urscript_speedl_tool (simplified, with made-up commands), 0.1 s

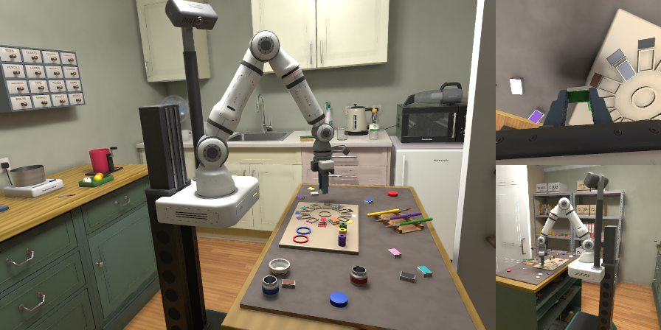R 267 407 1177, 0 100 1, 13 1 -99, 30. Base. Camera 486, -2 24 97, 100 7 0

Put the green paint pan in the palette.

speedl(in_tool([-0.134, 0.136, 0.057, -0.03, 0.01, -0.20]), a=5)
rq_move(192)
set_base([0.000, 0.000, 0.00])
